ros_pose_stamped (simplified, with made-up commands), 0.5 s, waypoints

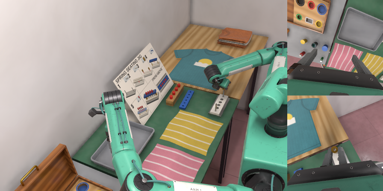R 298 -578 99, -25 -58 -78, -92 39 1, 18. L 625 99 259, 0 0 -100, 0 -100 0, 110. Base. Camera 171 901 1200, 30 -73 -62, -94 -33 -6
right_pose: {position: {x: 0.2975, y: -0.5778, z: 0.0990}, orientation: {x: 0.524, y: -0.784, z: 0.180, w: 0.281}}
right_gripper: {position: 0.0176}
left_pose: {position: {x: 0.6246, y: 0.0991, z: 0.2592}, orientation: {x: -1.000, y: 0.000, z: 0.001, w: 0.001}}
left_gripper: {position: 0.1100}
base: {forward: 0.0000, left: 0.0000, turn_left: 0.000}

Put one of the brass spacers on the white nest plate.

right_pose: {position: {x: 0.2977, y: -0.5770, z: 0.0648}, orientation: {x: 0.524, y: -0.784, z: 0.180, w: 0.281}}
right_gripper: {position: 0.0002}
left_pose: {position: {x: 0.6243, y: 0.0994, z: 0.2594}, orientation: {x: -1.000, y: 0.000, z: 0.000, w: 0.000}}
base: {forward: -0.0001, left: 0.0001, turn_left: 0.001}
